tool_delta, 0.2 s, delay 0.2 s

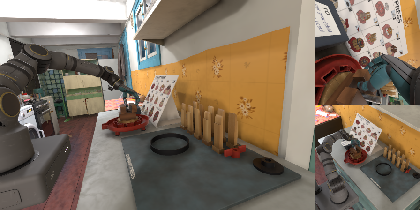R -155 158 821, 13 93 -35, 94 0 33, 36, tips 12 15 104, 17 63 105, 3 63 105. Base. Camera 282, -2 20 98, 100 8 0

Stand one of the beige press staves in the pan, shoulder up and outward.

R486529477500508501500t500500500i501500500m500500500 B500500500
